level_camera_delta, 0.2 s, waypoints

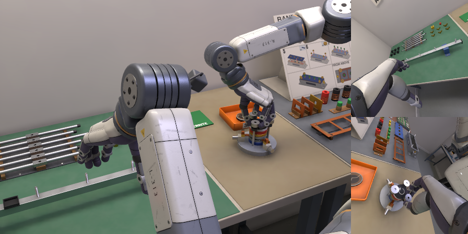R 216 570 951, 0 100 0, 100 0 -5, 16, tips 15 31 124, 23 62 125, 5 62 125, -10 43 56, -22 42 51. L -91 424 545, 0 100 0, 72 0 -70, 96, tips 15 12 123, 21 -106 124, 4 -106 125, -13 -107 122, -28 -104 102. Base. Camera 665, 0 50 86, 100 1 0

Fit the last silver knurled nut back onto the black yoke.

R501500500500557500485t502513496i499494498m500493497r500500500l501499501 L500500500 B500500500
